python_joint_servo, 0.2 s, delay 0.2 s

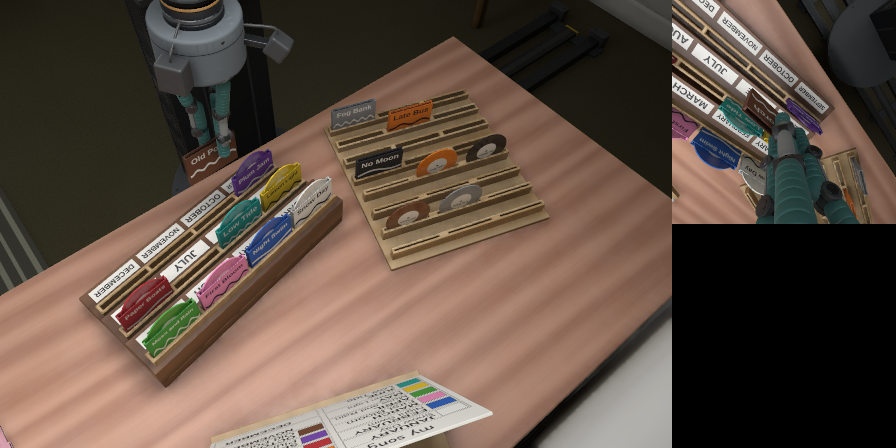R joints 22 12 27 135 -14 20 54, 423 -227 173, 0 -5 -100, -100 -9 1, 14. Torso joints 859. Base. Camera 922 -416 764, -43 33 -84, 61 79 0
arm.servo_j([0.391, 0.212, 0.463, 2.357, -0.241, 0.343, 0.938])
arm.gripper.move(0.014)
torso.move(0.859)
base.move(0.000, 0.000, 0.000)

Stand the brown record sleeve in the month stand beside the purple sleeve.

arm.servo_j([0.187, 0.571, 0.742, 2.280, -0.673, 0.096, 1.270])
arm.gripper.move(0.010)
